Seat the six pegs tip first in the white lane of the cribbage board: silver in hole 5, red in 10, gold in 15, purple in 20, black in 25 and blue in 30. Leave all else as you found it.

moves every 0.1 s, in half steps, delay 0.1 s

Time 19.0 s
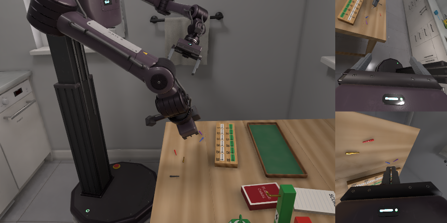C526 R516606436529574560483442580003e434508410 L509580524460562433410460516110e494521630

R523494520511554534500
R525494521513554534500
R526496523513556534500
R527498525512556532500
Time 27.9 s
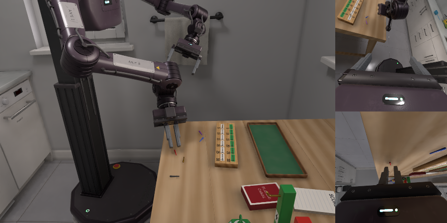C526 R500617428513567427598500518014e437540430 L509580524460562433410460516110e494521631

hold
hold
R501506502500498500500
R501512502
R499510498e506490494
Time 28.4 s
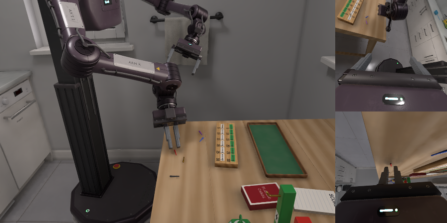C526 R500619428513567427598501518014e439538430 L509580524460562433410460517110e494521630

R497506499e500496494
R496502501e503498497
R499500503e504498499
Re504498499
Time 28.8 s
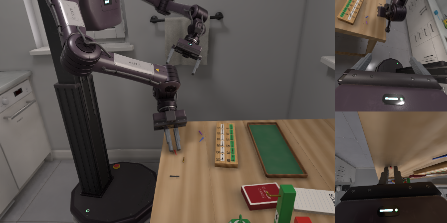C526 R500620427513567427598500518014e438538429 L509580524460562433410460517110e494521630

hold
R499500503
R499500503500498500486
hold
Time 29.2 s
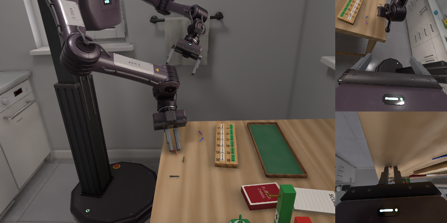C526 R500620427514566427598500519014e438538429 L509580524460562433410460517110e494521630

hold
hold
hold
hold
